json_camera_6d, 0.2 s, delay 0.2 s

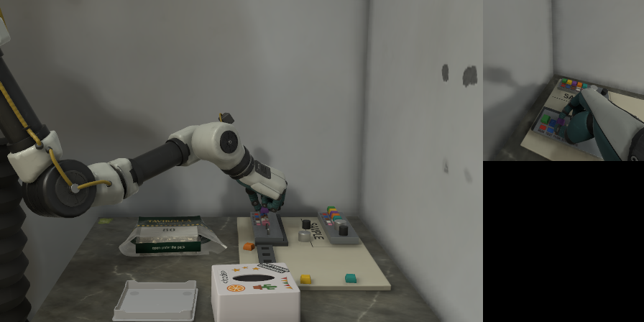R 51 96 1338, -3 73 68, 100 0 4, 4, tips 16 32 125, 16 59 126, 7 44 70, -10 41 62, -22 40 56. Camera 411, 1 -98 -19
{"arm": {"position": [0.051, 0.096, 1.338], "rotation": [-0.027, -0.683, 0.730, 0.999, 0.005, 0.041], "gripper": 0.004, "thumb": [0.016, 0.032, 0.125], "index": [0.016, 0.059, 0.126], "middle": [0.007, 0.044, 0.070], "ring": [-0.010, 0.041, 0.062], "little": [-0.022, 0.040, 0.056]}}

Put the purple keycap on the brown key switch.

{"arm": {"position": [0.051, 0.105, 1.339], "rotation": [-0.079, -0.683, 0.726, 0.995, -0.010, 0.098], "gripper": 0.000, "thumb": [0.016, 0.036, 0.124], "index": [0.017, 0.055, 0.124], "middle": [0.007, 0.044, 0.070], "ring": [-0.010, 0.041, 0.062], "little": [-0.021, 0.040, 0.056]}}
